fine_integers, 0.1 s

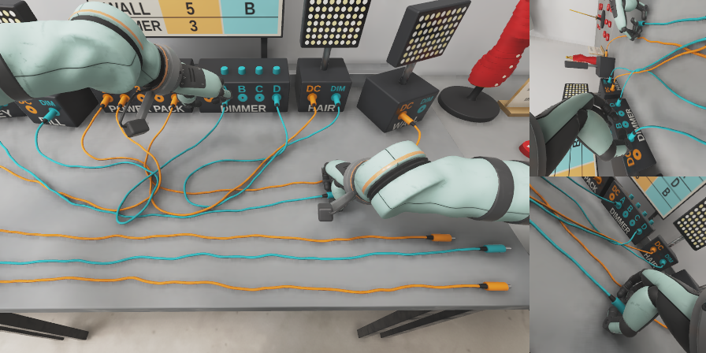R 510 -125 797, 0 0 -100, 99 15 0, 10, tips 14 23 91, 14 56 91, 5 37 62. L 641 106 915, 56 15 -82, -25 97 0, 8, tips 15 -25 91, 15 -54 91, 6 -37 62. Base. Head 0 34. Camera 243 0 1204, 61 0 -79, 0 -100 0
50980,-12485,79745,-20479,-23819,-5,1005,1422,2343,9057,1445,5553,9123,509,3662,6204,64085,10636,91496,-3256,25105,1026,830,1475,-2450,9056,1494,-5383,9120,566,-3697,6186,0,0,0,-18,5922

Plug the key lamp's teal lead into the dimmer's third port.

50940,-12488,79626,-20414,-23856,13,395,1422,2740,9056,1445,5057,9124,529,3670,6196,64095,10623,91489,-3250,25107,1043,858,1483,-2464,9052,1540,-5337,9101,566,-3706,6181,-3,-24,-1,-47,5895
